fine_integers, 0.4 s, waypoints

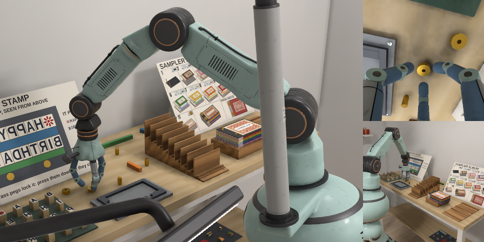R 528 169 33, 0 0 -100, 87 -49 0, 36, tips 0 -26 147, 23 13 147, -22 13 147. Base. Camera -511 1205 821, 52 -76 -38, -82 -57 1
52843,16936,3311,27130,15805,-40,3589,0,-2614,14679,2261,1296,14666,-2216,1291,14653,0,0,0

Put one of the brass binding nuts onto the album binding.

52906,16833,1667,27139,15779,153,3586,0,-2573,14678,2224,1293,14661,-2172,1253,14648,-27,2,0
